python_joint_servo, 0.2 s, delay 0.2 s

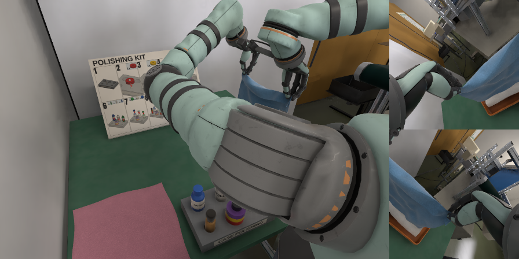R joints 126 8 -93 72 -129 131 -88, 448 97 258, 0 0 -100, 54 -84 0, 0, tips 15 38 102, 18 49 105, 3 43 104. L joints 73 52 -35 79 111 -91 7, 613 193 259, 5 1 -100, -58 81 -2, 0, tips 9 -31 103, 17 -37 104, 3 -45 103. Torso joints 241. Base. Camera -118 295 532, 81 8 -58, 10 -99 0
right.servo_j([2.207, 0.137, -1.617, 1.249, -2.258, 2.285, -1.527])
right.gripper.move(0.000)
right.move_thumb(0.015, 0.038, 0.102)
right.move_index(0.018, 0.049, 0.105)
right.move_middle(0.003, 0.043, 0.104)
left.servo_j([1.271, 0.905, -0.614, 1.372, 1.942, -1.588, 0.124])
left.gripper.move(0.000)
left.move_thumb(0.009, -0.031, 0.103)
left.move_index(0.017, -0.037, 0.104)
left.move_middle(0.003, -0.045, 0.103)
torso.move(0.241)
base.move(0.000, 0.000, 0.000)

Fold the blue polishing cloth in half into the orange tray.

right.servo_j([2.149, 0.149, -1.626, 1.300, -2.277, 2.247, -1.461])
right.move_thumb(0.014, 0.050, 0.097)
right.move_index(0.017, 0.037, 0.101)
right.move_middle(0.004, 0.039, 0.103)
left.servo_j([1.233, 0.873, -0.623, 1.375, 1.884, -1.539, 0.106])
left.move_thumb(0.015, -0.047, 0.097)
left.move_index(0.016, -0.026, 0.098)
left.move_middle(0.003, -0.043, 0.102)
base.move(0.000, 0.000, -0.001)
